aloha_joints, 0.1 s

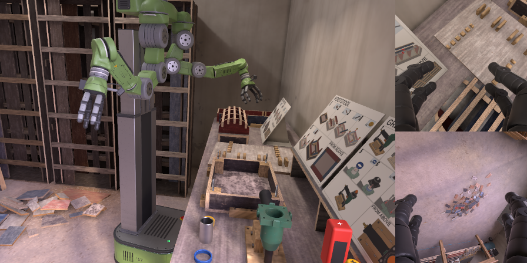R joints 87 -2 59 70 46 -128 18, 105 -723 337, 2 -42 -91, 51 -78 37, 126, tips 18 -74 147, 18 74 147, -18 74 147, -18 -74 147. L joints 36 -25 96 32 71 -113 56, 517 343 291, 43 -36 -82, -64 -77 0, 80, tips 19 48 147, 18 -48 147, -18 -48 147, -18 48 147. Torso joints 832. Base. Camera 690 -1458 571, -27 92 -27, 95 30 4
[0.629, -0.441, 1.681, 0.553, 1.234, -1.980, 0.981, 0.63, 0.019, 0.048, 0.147, 0.018, -0.048, 0.147, -0.018, -0.048, 0.147, -0.018, 0.048, 0.147, 1.526, -0.040, 1.035, 1.229, 0.803, -2.236, 0.311, 1.00, 0.018, -0.074, 0.147, 0.018, 0.074, 0.147, -0.018, 0.074, 0.147, -0.018, -0.074, 0.147, 0.832, 0.000, 0.000, 0.000]

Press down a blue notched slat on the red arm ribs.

[0.628, -0.454, 1.681, 0.570, 1.237, -1.974, 0.988, 0.64, 0.019, 0.048, 0.147, 0.018, -0.048, 0.147, -0.018, -0.048, 0.147, -0.018, 0.048, 0.147, 1.526, -0.040, 1.036, 1.228, 0.803, -2.237, 0.311, 1.00, 0.018, -0.074, 0.147, 0.018, 0.074, 0.147, -0.018, 0.074, 0.147, -0.018, -0.074, 0.147, 0.832, 0.000, 0.000, 0.000]
